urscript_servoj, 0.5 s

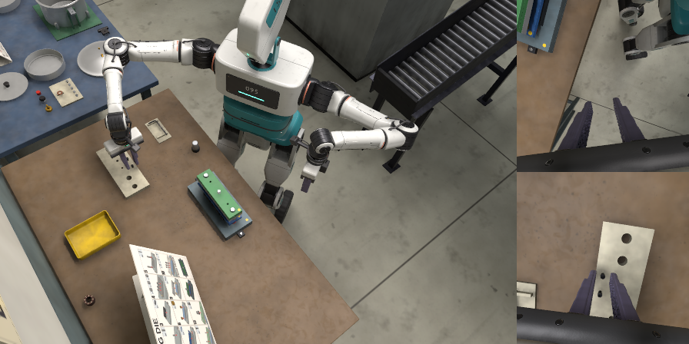R joints 98 64 -103 100 -87 84 -25, 457 -357 48, 0 0 -100, 87 -50 0, 26. L joints 124 72 -102 127 -70 100 -36, 331 300 182, 0 0 -100, -100 1 0, 40. Torso joints 356. Base. Camera 1100 339 1453, -50 -14 -86, -39 92 7
servoj([1.7099, 1.1252, -1.7915, 1.7426, -1.5248, 1.4653, -0.4386]) # right
rq_move(203) # right
servoj([2.1708, 1.2609, -1.7866, 2.2091, -1.2153, 1.7479, -0.6242]) # left
rq_move(175) # left
set_torso([0.356])
set_base([0.000, 0.000, 0.0000])

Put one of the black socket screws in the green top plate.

servoj([1.6900, 1.1236, -1.7975, 1.7413, -1.5379, 1.4427, -0.4372]) # right
rq_move(254) # right
set_base([0.000, 0.000, 0.0005])
